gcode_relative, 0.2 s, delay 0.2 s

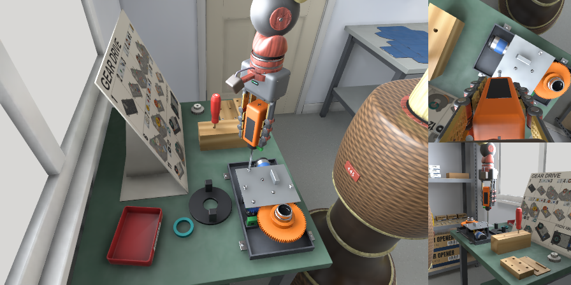R 492 -50 203, 0 0 -100, -48 88 0, 41. Base. Camera 685 394 617, -15 -71 -69, -98 19 2

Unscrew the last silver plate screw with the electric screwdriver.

G91 G1 X0.0 Y0.0 Z0.0 A0.0 B0.0 C0.0 S31.8
